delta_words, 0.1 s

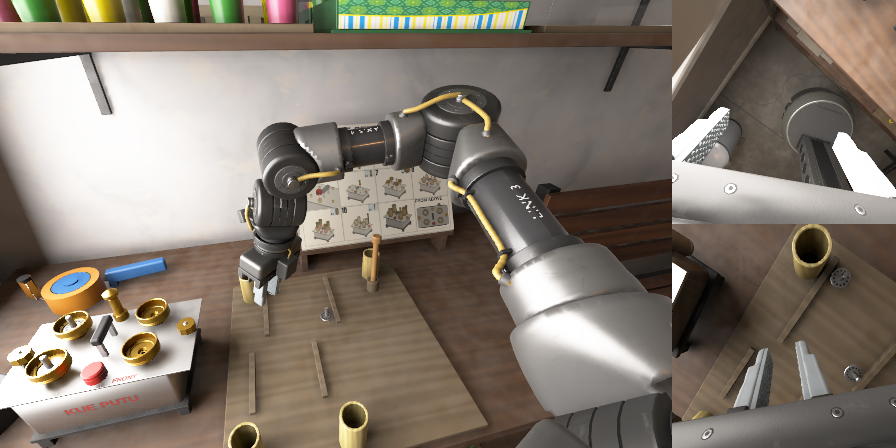R -132 426 438, -22 97 7, 50 5 86, 26. L -502 260 -57, 0 100 0, 76 0 65, 110. Base. Head -34 32. Camera 541, 0 53 85, 100 0 0

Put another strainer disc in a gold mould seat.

R right 50 down 21 away 16 cw 8 tipright 2 L right 0 B500500500
